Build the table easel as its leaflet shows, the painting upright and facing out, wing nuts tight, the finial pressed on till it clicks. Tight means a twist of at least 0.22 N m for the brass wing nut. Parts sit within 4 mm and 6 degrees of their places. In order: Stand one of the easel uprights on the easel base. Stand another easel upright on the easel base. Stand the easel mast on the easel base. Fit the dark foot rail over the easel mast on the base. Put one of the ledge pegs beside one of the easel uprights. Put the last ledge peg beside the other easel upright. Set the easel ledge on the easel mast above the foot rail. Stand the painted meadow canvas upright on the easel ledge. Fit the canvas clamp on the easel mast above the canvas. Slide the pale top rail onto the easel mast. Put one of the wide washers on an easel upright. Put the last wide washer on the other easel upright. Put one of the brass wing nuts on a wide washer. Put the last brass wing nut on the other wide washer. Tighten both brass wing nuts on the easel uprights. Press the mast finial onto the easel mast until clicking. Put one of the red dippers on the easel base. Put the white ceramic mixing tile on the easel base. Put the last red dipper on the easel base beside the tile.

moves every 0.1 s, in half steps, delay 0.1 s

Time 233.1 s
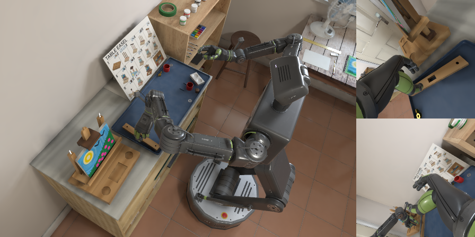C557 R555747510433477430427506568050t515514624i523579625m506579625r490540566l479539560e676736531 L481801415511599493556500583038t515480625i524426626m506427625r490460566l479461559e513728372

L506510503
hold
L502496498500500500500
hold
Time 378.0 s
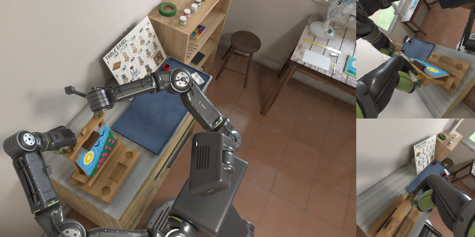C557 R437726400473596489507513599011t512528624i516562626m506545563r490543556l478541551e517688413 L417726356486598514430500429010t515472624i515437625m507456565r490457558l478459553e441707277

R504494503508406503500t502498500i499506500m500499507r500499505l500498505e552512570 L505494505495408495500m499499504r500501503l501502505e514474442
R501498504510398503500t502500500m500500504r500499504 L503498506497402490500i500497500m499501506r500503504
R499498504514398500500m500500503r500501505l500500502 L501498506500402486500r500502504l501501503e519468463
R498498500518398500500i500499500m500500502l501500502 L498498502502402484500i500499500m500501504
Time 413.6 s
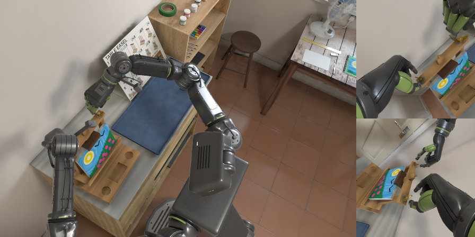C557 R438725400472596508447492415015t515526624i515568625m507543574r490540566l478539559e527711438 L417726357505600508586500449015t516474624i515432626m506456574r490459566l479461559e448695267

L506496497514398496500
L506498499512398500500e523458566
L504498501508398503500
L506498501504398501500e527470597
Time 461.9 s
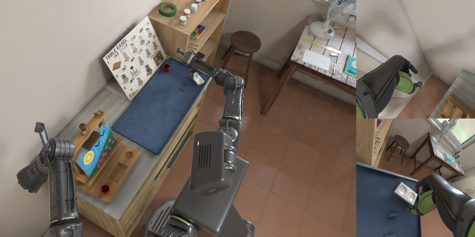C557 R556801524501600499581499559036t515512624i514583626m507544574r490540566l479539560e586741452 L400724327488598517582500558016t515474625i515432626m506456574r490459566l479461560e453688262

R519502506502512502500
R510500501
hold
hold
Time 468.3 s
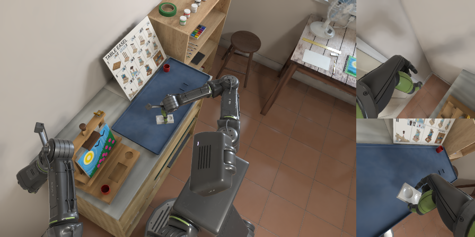C557 R504799437505598481481520596029t515517624i515577625m507545563r490542556l478542551e575744454 L400724327488598517581500558016t515474625i515432626m506456574r490459566l479461560e453688262

R446490410501468508500e426510502
R446490412503468508500e419512497
R446492410503468508500e412516489
R444490411503468508500e409514484
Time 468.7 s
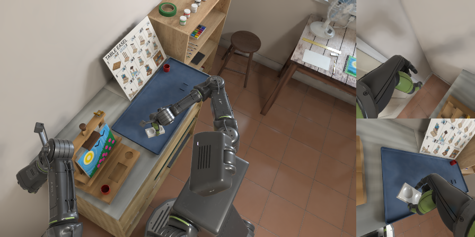C557 R492797417504598483457517589029t515517624i515577625m507545563r490542556l478542551e556747452 L400724327488598517581500558016t515474625i515432626m506456574r490459566l479461560e453689262

R442490413505468507500e408512478
R440490413507468507500e403510468
R442490415507468507500e408506464
R440490413507468507500e410502457
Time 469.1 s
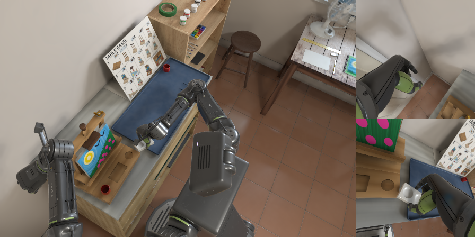C557 R479796398503599489436511576029t515517624i515577625m507545563r490542556l478542551e535749446 L400724327488598517581500558016t515474625i515432626m506456574r490459566l479461560e453688262

R438490415507468507500e415500453
R439490417509468507500e421496450
R439490419511468507500e424492443
R440492425509470507500e434492444
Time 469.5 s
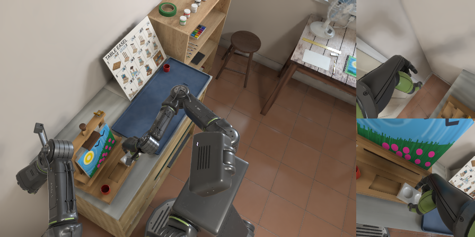C557 R465794379500600496419503558029t515517624i515577625m507545563r490542556l478542551e517748434 L400724326488598517581500558016t515474625i515432626m506456574r490459566l479461560e453688262

R449500434509474505500e447494450
R466512458506482503500
R485524480502492502500
R497526494
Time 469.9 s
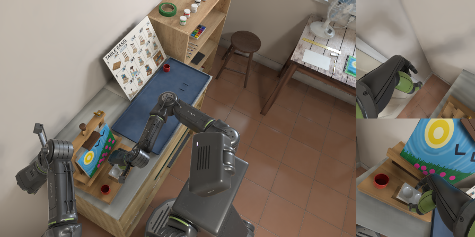C557 R454796367498600502410498544029t515517624i515577625m507545563r490542556l478542551e509748425 L400724326488598517581500558016t515474625i515432626m506456574r490459566l479461560e453688262

R504518499
R504508501
Rt502512499r499501500
hold
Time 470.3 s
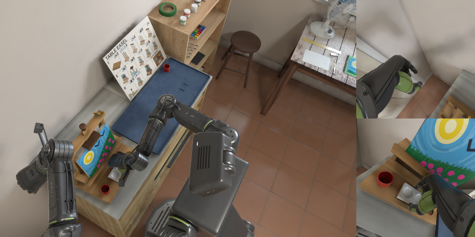C557 R454800367498600502410498544029t515517624i515577625m507545563r490542556l478542551e509750425 L400724327488598517582500558016t515474625i515432626m506456574r490459566l479461560e453688262

hold
hold
hold
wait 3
R504498503
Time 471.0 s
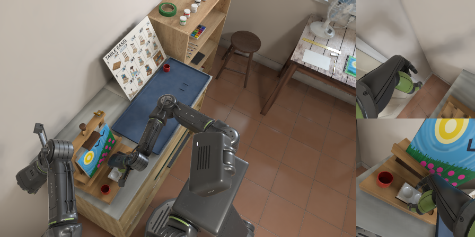C557 R454800366498600502410498544029t516517624i515577625m507545563r489543556l478542551e509750425 L400724326488598517581500558016t515474625i515432626m506456574r490459566l479461560e453688262

hold
hold
hold
R503502504506498499500
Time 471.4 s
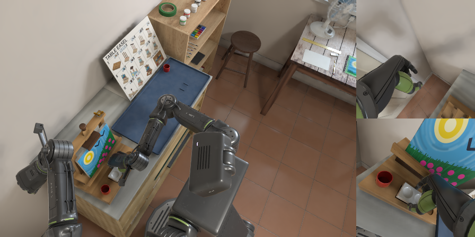C557 R454800367498600502410498544029t516517625i515577625m507545563r489543556l478542551e510750426 L400724326488598517582500558016t515474625i515432626m506456574r490459566l479461560e453688262

R501508506512496498500
R501506504510496501500t499512498
R503504504506498501500
R503502504
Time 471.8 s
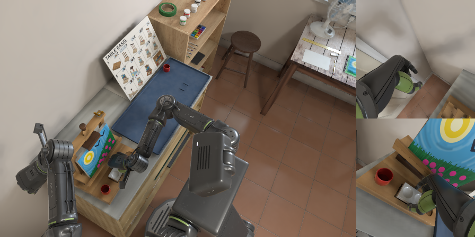C557 R454802368498600508409495541029t515517624i515577625m507545563r489543556l478542551e509750424 L400724326488598517582500558016t515474625i515432626m506456574r490459566l479461560e453688262

R500504502
R504502499
R506500499
R504500499
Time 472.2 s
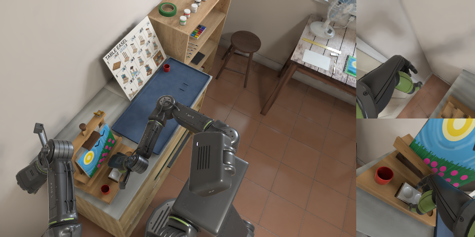C557 R454803368498600509409495541029t515517624i515577625m507545563r489543556l478542551e509751424 L400724326488598517582500558016t515474625i515432626m506456574r490459566l479461560e453688262

R500500502
R500500500
R502500500
R502500498
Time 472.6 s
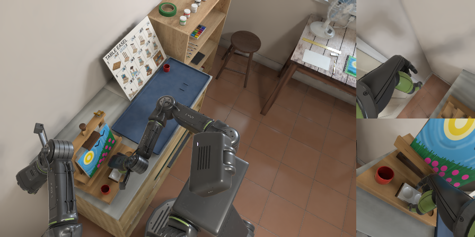C557 R454803368498600509409495541029t515516624i515576625m507545563r489543556l478542551e508751424 L400724326488598517581500558016t515474625i515432626m506456574r490459566l479461560e453688262

R499500494
R499502494
R502504498500500500500
Rt502512499
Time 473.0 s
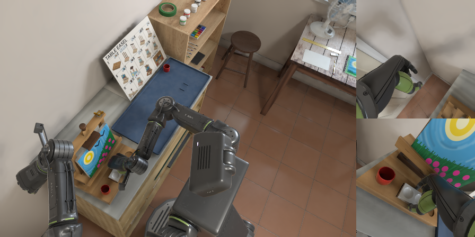C557 R454804367499600509409495542029t514516624i515576625m507545563r489543556l478542551e508751423 L400724326488598517582500558016t515474625i515432626m506456574r490459566l479461560e453688262

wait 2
R502504500t501506499i501494499
Rt500501500i500501500
Rt500498500i500502500
Rt500496500i500504500
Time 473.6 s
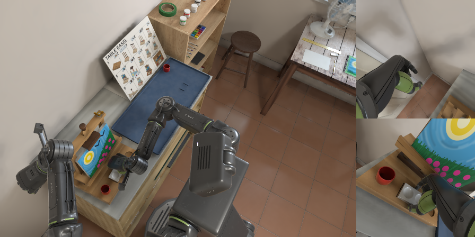C557 R454804367499600509409495542031t514515624i514578625m507545563r489543556l478542551e508751423 L400724326488598517581500558016t515474625i515432626m506456574r490459566l479461560e453688262

Rt500493500i500507500m500499503r500499502l500499501
Rt501493500m500499507r500500504l501497503
Rt501493500m500498507r500499504l500499504
Rt502494500m500500506r501497504l501499503
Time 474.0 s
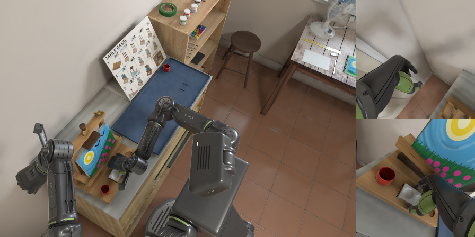C557 R453804367498600509409495541038t514510624i514584625m507543569r490542560l478540554e508751423 L400724326488598517581500558016t515474625i515432626m506456574r490459566l479461560e453688262

Rt502495500i501500500m500500505r501498504l501499505
Rt501499500r500499505
R504492499t500501500l500500504
R504482497t500502500
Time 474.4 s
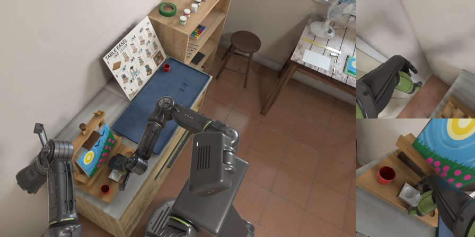C557 R454804367499600509409495541042t516507624i515584625m507543574r490540565l479539559e508751423 L400724326488598517582500558016t515474625i515432626m506456574r490459566l479461560e453688262

R502470498e494476501
R502458498e494472501
R504454497
R504462497
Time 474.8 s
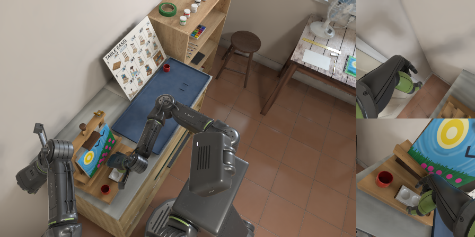C557 R454796366498600509409495541040t516508624i515584625m507543574r490540566l478539560e507747423 L400724326488598517582500558016t515474625i515432626m506456574r490459566l479461560e453688262

R502476498
hold
hold
hold
R503512504
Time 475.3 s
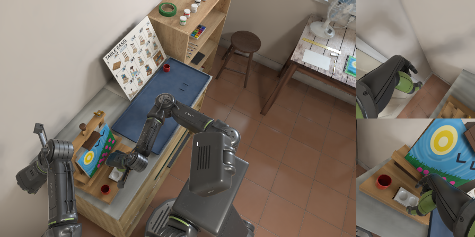C557 R454793366499600509409495541040t516508624i515584625m507543574r490540566l478539560e506745423 L400724326488598517581500558016t515474625i515432626m506456574r490459566l479461560e453688262

R503528506
R503532506
R503528504
R503520504
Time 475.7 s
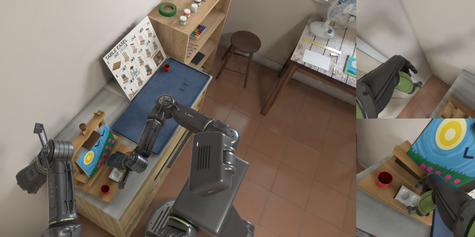C557 R454799367499600509409495541040t516508624i515584625m507543574r490540566l478539560e507749423 L400724326488598517581500558016t515474625i515432626m506456574r490459566l479461560e453688262

R502516502
R502514500
R504512499
hold
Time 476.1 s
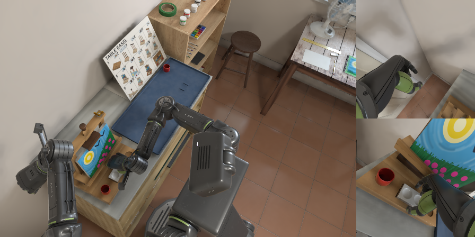C557 R454803367499600509409495541040t516508624i515584625m507543574r490540566l478539560e508751423 L400724326488598517582500558016t515474625i515432626m506456574r490459566l479461560e453688262

R502500502
hold
hold
Rt500505500i500495500
hold
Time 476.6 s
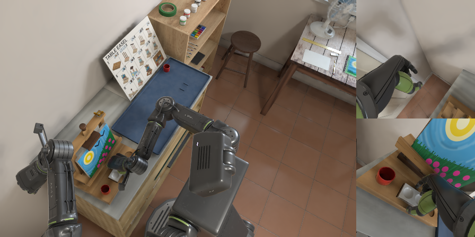C557 R454804367498600509409495541040t516508624i515584625m507543574r490540566l478539560e508751423 L400724326488598517582500558016t515474625i515432626m506456574r490459566l479461560e453688262

Rt499505500i499495500
Rt499504500i499495500
Ri500495500
Rt500504500i500495500
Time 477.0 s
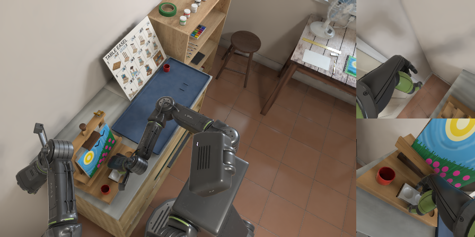C557 R454804367499600509409495541031t515514624i514577625m507543574r490540566l478539560e508751423 L400724326488598517581500558016t515474625i515432626m506456574r490459566l479461560e453688262

Rt501502500i501497500
Rt501507499i501493499m500500498r500500498l501500498
Rt501512499i502489499m500500497r500500497
Rt500511499m500500497r500500497l501500497
Rt500513499i501488498m500500497r500500497
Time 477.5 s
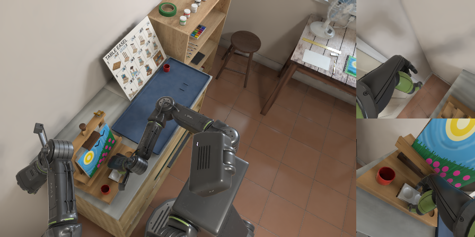C557 R454804367499600509409495541029t515515624i516576626m507543571r490540563l479539557e508751423 L400724326488598517582500558016t515474625i515432626m506456574r490459566l479461560e453688262

R504492499m500500497r500500497l501500497
R504484499m500500497r500500497e496486501
R502480500
R502480500m500500497r500501497l500500498
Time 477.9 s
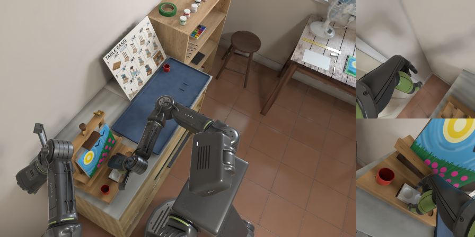C557 R454802367499600509409495541029t515516625i515576625m507543567r490540560l479539555e508749423 L400725326488598517581500558016t515474625i515432626m506456574r490459566l479461560e453688262

R502486500
R502492502t501512498m500500497r500501498l500501498
hold
Rm500501498r500501499l500501499
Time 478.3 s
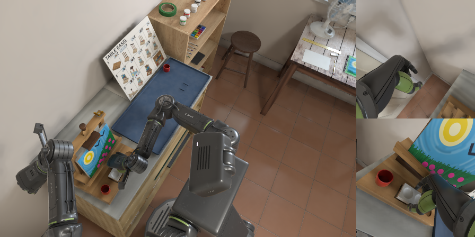C557 R454800367499600509409495541029t515516624i515576625m507543564r490541557l479540552e508749424 L400724326488598517582500558016t515474625i515432626m506456574r490459566l479461560e453688262

hold
hold
R502502498506502499500m500501500r499501499l500501499
R502508498510502499500
R502506498510502499500
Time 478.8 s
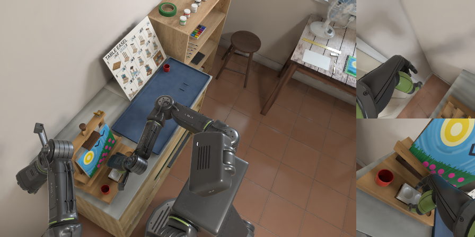C557 R454801367499599512409494542030t515515624i515575625m507545563r490542556l478541551e506749422 L400724326488598517582500558016t515474625i515432626m506456574r490459566l479461560e453688262

R502502500
R500502500502500502500
R500504502
R504502501
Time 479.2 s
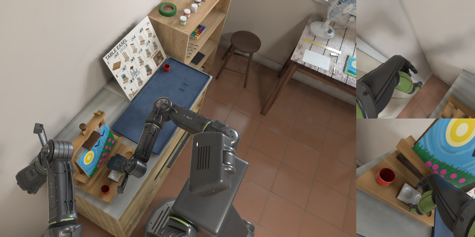C557 R453803367499599515410493542030t515515624i515575625m507545563r490542556l478542551e505749420 L400724326488598517581500558016t515474625i515432626m506456574r490459566l479461560e453688262

R506500499
R504500499
R500500502
R500500502
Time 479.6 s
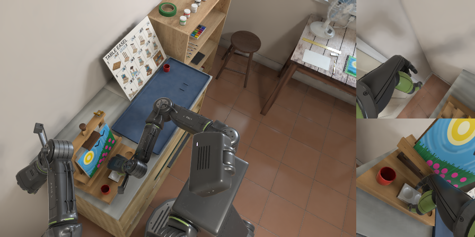C557 R453803367499599515410493542030t515515624i515575625m507545563r490542556l478542551e505750420 L400724326488598517582500558016t515474625i515432626m506456574r490459566l479461560e453688262

R502500500
R501500496
R499500492
R501500496
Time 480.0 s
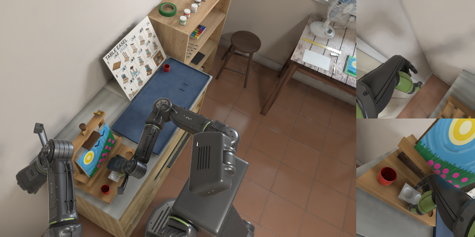C557 R453804366499599515410493542030t514515624i515575625m507545563r490542556l478542551e505750419 L400724326488598517582500558016t515474625i515432626m506456574r490459566l479461560e453688262

R502502498
hold
hold
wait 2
Rt502511499i501490499r500501500
